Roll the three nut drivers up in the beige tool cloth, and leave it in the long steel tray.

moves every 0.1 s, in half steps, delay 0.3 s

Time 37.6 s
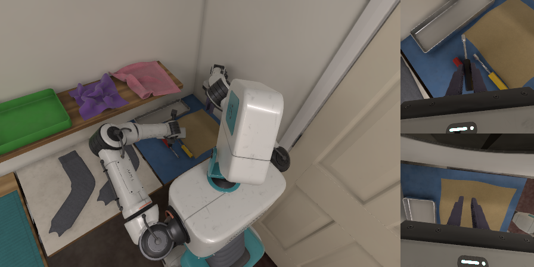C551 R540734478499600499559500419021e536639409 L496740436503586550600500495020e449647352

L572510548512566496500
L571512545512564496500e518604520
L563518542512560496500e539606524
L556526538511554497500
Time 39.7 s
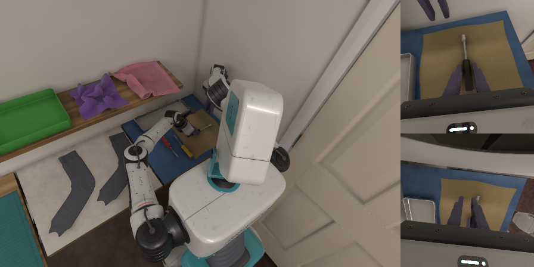C551 R540734478499600499559500419021e536639409 L525752454550579537559501419028e463685361

L476486467503460499500
L476498467501458498500e478434487
L476500467499458497500e482462487
L476500467499456497500e479492485
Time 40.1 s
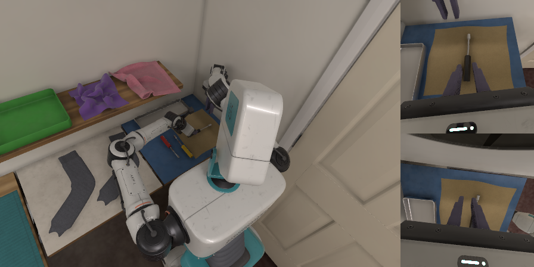C551 R540733478499600499559500419021e536639409 L519745448539578549577502436028e451668357

L476500467500454500500e481514489
L470498464503446499500e486516492
L465498458503438499500
L461498456503434499500
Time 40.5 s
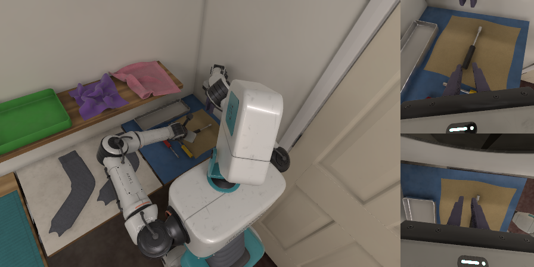C551 R540734478499600499559500419021e536639409 L514745441522578559593502464028e446665354

L459496455503432499500
L461498453503432499500
R500500500 L462498451503434499500
L462500451503434499500e539512524
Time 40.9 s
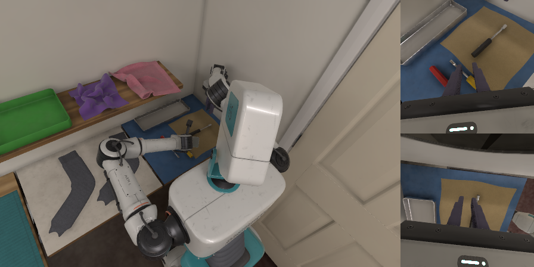C551 R540733478499600499559500419021e536639409 L505744431492576565599501511028e447669355

L465500453502436501500e542512523
L476500469501458503500
L491500488500484500500
L497502498
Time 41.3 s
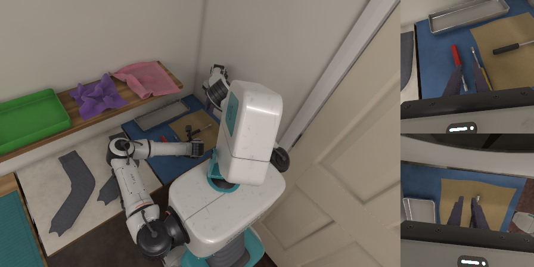C551 R540733478499600499559500419021e536639409 L497743421462574555583500556028e454672359

hold
hold
hold
L496518502
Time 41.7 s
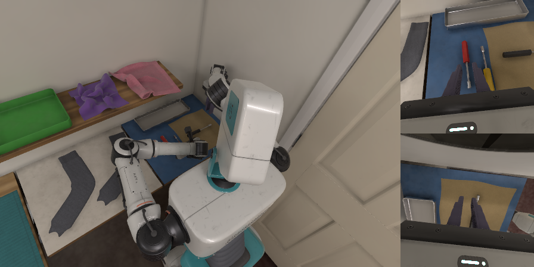C551 R540734478499600499559500419021e536639409 L496743419459574553578500562028e455673360

L492536505
L490542505
L491536507
L496524502
hold
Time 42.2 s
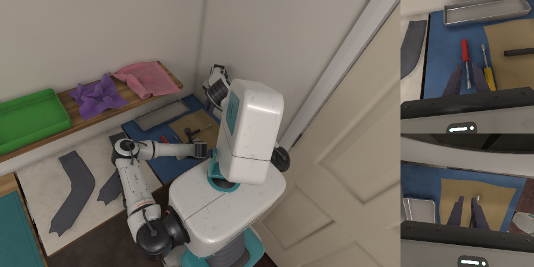C551 R540733478499600499559500419021e536639409 L495748420459574552578500562028e455676359

hold
L500498500500500500472
hold
hold
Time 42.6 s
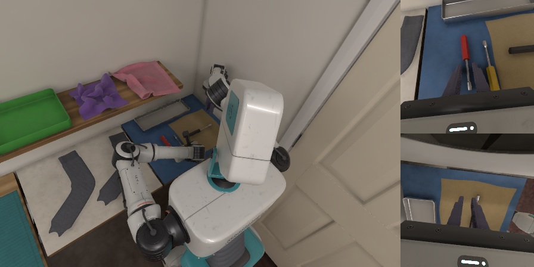C551 R540733478499600499559500419021e536639409 L494752421459574553578500562028e456678359

hold
hold
hold
hold
hold
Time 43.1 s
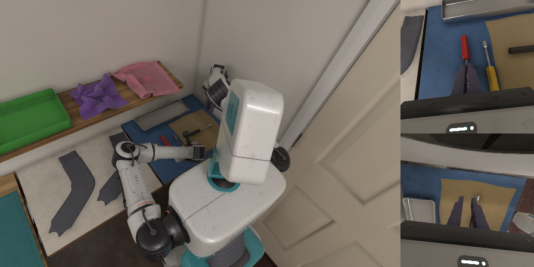C551 R540733478499600499559500419021e536639409 L494752421459574553578500562005e456678359

L509466508497510501500
L522434518494522499500
L541442534489540496500
L557470546487558495500
L564484550487566495500
L560488548491568495500
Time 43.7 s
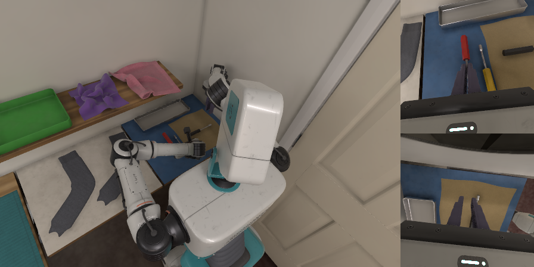C551 R540733478499600499559500419021e536639409 L497744423466577554585501552005e453671358

L558494547497568493500e485494491
L553500544501568494500
L551506540503568495500
L548512536508568495500
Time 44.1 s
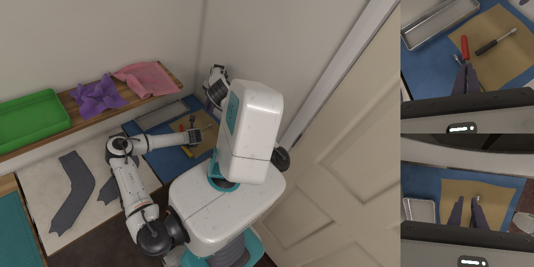C551 R540733478499600499559500419021e536638409 L511740433496582557600501506005e450668357

L542512535510566495500
L540512531510560495500
L538514530512556496500
L536520529511556497500
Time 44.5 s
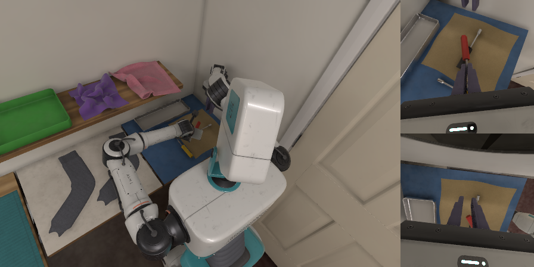C551 R540734478499600499559500419021e536638409 L522742442528580553590498456005e449672356

L528530524508544498500
L517542510505524499500
L506540501504508500511
L500524500
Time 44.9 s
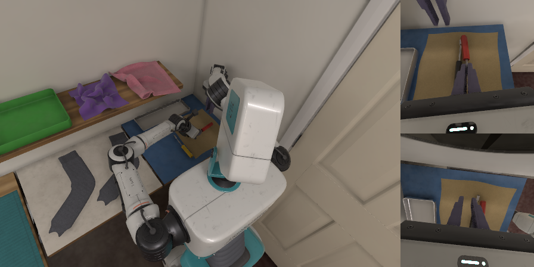C551 R540733478499600499559500419021e536638409 L530745448551575542564499424005e456685358

hold
L500502500500500500500
hold
hold
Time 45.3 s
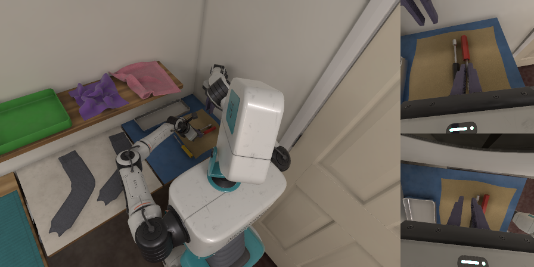C551 R540733478499600499559500419021e536638409 L531752449554574540559500420016e458689358

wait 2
L487470490500488500503
L478448478499472497505
L476460469499462497500e448446483
L482486468498456496500e464478483
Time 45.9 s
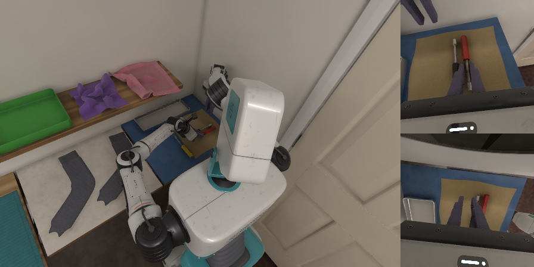C551 R540734478499600499559500419021e536638409 L531752449553574540560500420016e455687357

L484498469498450496504e475520480
L481496470499442495500e485540482
L477496468500436496503
L475494468500434496500
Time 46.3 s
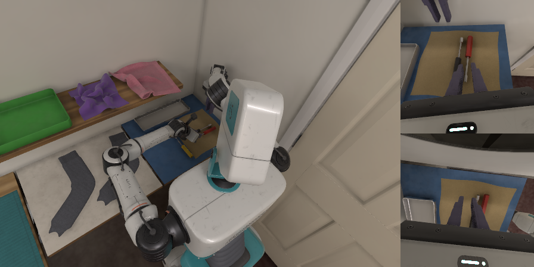C551 R540734478499600499559500419021e536639409 L526744442541574554581499441025e446682353

L476494467501434494504
L476496467499432495500
L477496465499432495503
L478496463500434496500e551506528
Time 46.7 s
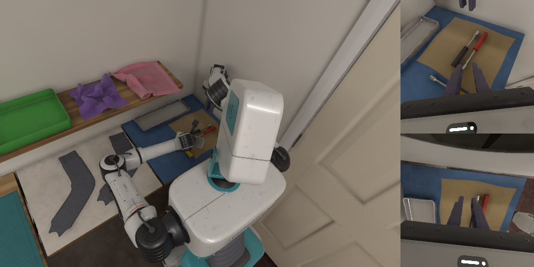C551 R540733478499600499559500419021e536639409 L521743435514573567599495484032e447690352

L478498463499434497504e553476536
L477498465498434496500e560458540
L479498469498444496500e549458532
L488498481498470499500e526476515
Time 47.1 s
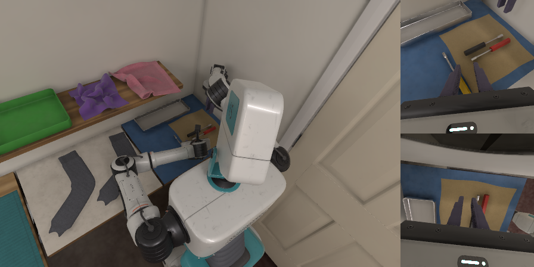C551 R540734478499600499559500419021e536639409 L516742427484573567594491533039e458691358

Le509492505
hold
L502500501500500500500
L502500501
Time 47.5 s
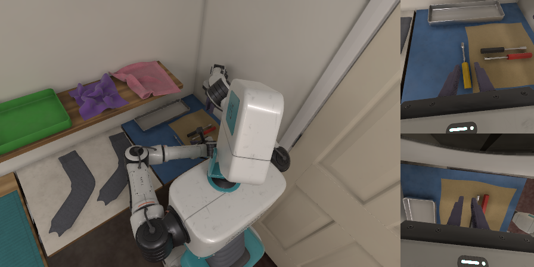C551 R540733478499600499559500419021e536639409 L512742422465574558578490561039e464685362

hold
L497508501
L495524504
L491540507
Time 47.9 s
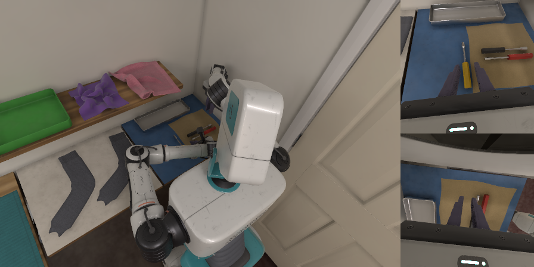C551 R540733478499600499559500419021e536639409 L512742422465574558578490561039e465685362

L490544508
L492538505
L496520502
hold
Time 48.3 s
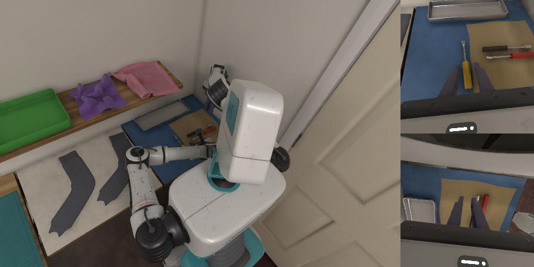C551 R540733478499600499559500419021e536639409 L511748423465574558578490561039e464689361

hold
L500500500500498500462
hold
hold
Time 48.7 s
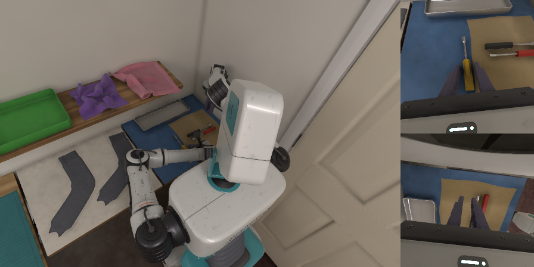C551 R540733478499600499559500419021e536639409 L510752424465574558578490561039e464690360

hold
hold
hold
hold
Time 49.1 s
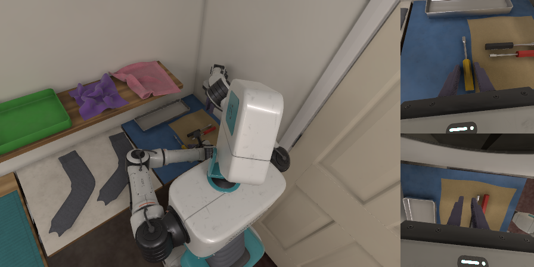C551 R540733478499600499559500419021e536639409 L510752424464574557578490562022e464690361

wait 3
L506468506500512500500
L513440510500526500500
L522454518501544503500
L530484525501558505500
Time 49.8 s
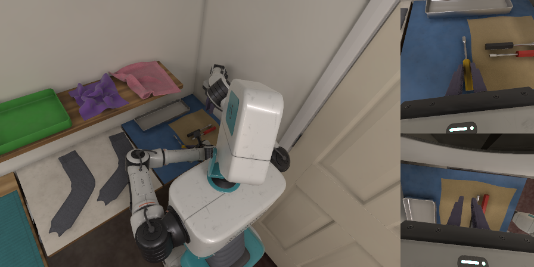C551 R540734478499600499559500419021e536639409 L511749424466574559580490559020e463688361

L533498527501566505500
L533498527500566504500
L533498527500566504500e458472480
L533500527500566504500e466470482
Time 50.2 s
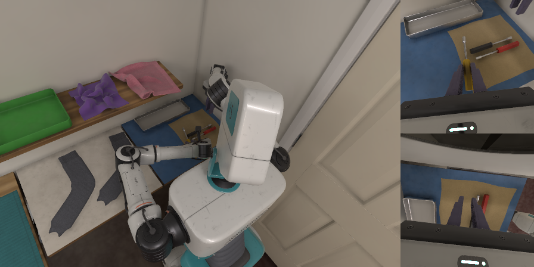C551 R540734478499600499559500419021e536639409 L517743429489573568597493523020e454682358

L534502525500568504500e475466487
L534502525501566503500e489462496
L531500523501558503500e501462503
Re500498500 L525498520501552503500e511464509
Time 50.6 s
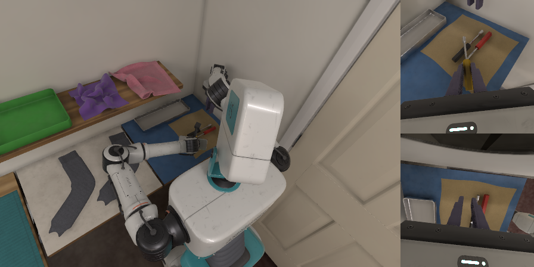C551 R540734478499600499559500419021e536639409 L525744435524573563594497467020e447675355

Re500500500 L524500519501548503500e519482511
L523504521501544503500e518512513
L524510519502544504500e521546512
L522518513502538504500e519574507
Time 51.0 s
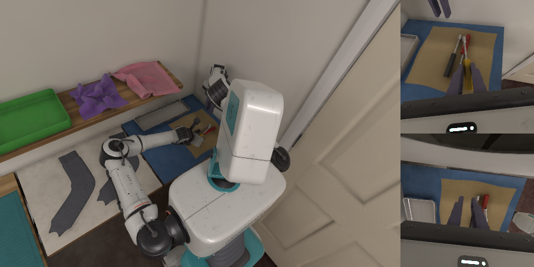C551 R540733478499600499559500419021e536639409 L530743439543574552578498438020e449669356

L511534504502522501500e513568501
L504540500500508500504e510546499
L502522501e504518498
L500508500500500500510
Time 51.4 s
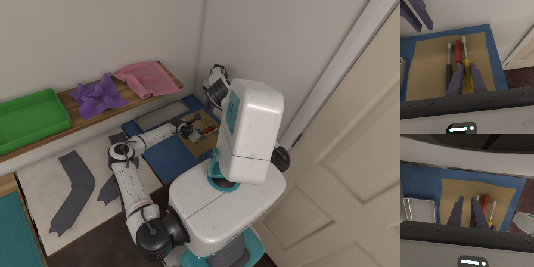C551 R540734478499600499559500419021e536639409 L534748442554574540560500420020e453681357

L497502501502500501508
hold
L500500500
hold
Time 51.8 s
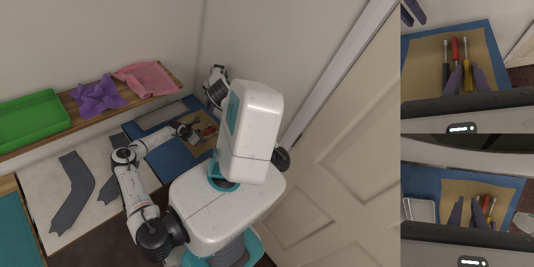C551 R540733478499600499559500419021e536639409 L534751442554574540559500419030e453684357

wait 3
R521514473 L496486488
R543528444499500502500 L491472476
R550532432e495474474 L489466472
R549532434e501474479 L490472473498500499496
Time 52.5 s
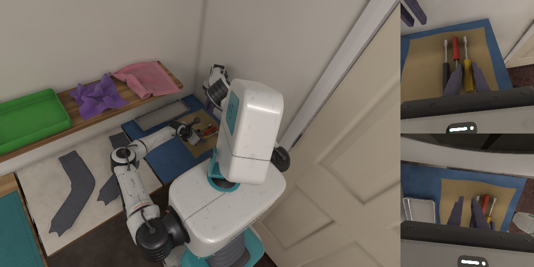C551 R541734478499600499559500419021e535638408 L534751442554574540559500419028e452683357

R549534434e503476483 L491488464
R549534434 L493502454500502500493
R549532434 L491508448
R546530439497500501500 L492510451
